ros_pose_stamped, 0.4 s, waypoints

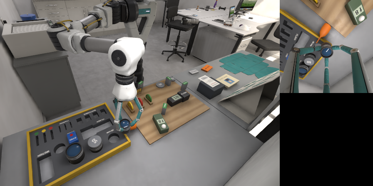R 634 -422 123, 10 -8 -99, 99 15 9, 40, tips 0 -26 198, 23 14 199, -22 14 199. Base. Camera 955 -567 598, -63 42 -65, 51 86 5
pose: {position: {x: 0.6337, y: -0.4217, z: 0.1228}, orientation: {x: 0.652, y: 0.755, z: 0.002, w: 0.064}}
gripper: {position: 0.0399}
thumb: {thumb_x: 0.0000, thumb_y: -0.0261, thumb_z: 0.1975}
index: {index_x: 0.0230, index_y: 0.0145, index_z: 0.1987}
middle: {middle_x: -0.0218, middle_y: 0.0136, middle_z: 0.1988}
base: {forward: 0.0000, left: 0.0000, turn_left: 0.000}

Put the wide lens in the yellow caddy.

pose: {position: {x: 0.6169, y: -0.4694, z: 0.0878}, orientation: {x: 0.690, y: 0.719, z: -0.002, w: 0.081}}
gripper: {position: 0.0252}
thumb: {thumb_x: 0.0000, thumb_y: 0.0115, thumb_z: 0.1829}
index: {index_x: -0.0254, index_y: -0.0170, index_z: 0.1727}
middle: {middle_x: 0.0260, middle_y: -0.0146, middle_z: 0.1732}
base: {forward: 0.0001, left: -0.0002, turn_left: 0.000}
